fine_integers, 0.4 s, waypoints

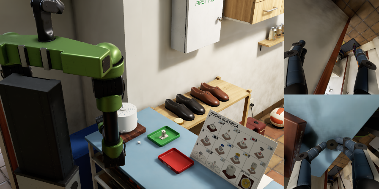R 429 -27 883, -2 3 -100, -100 -6 2, 22, tips 0 -21 145, 12 18 146, -12 19 146. L 532 686 1112, 33 34 -88, -94 6 -33, 126, tips 0 75 145, 12 -74 147, -12 -74 147. Base. Camera -994 -765 2129, 82 30 -49, 34 -94 -2
42936,-2661,88345,-22846,21435,540,2184,0,-2053,14481,1151,1766,14612,-1151,1917,14635,53180,68613,111190,-18670,18700,99,12610,0,7518,14543,1152,-7410,14652,-1151,-7410,14652,0,0,0

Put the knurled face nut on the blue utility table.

43007,-2668,87689,-22823,21430,549,2529,0,-2288,14492,1152,2004,14605,-1151,2177,14644,53149,68617,111202,-18662,18695,110,12610,0,7519,14543,1152,-7410,14652,-1151,-7410,14652,-1,-1,-1
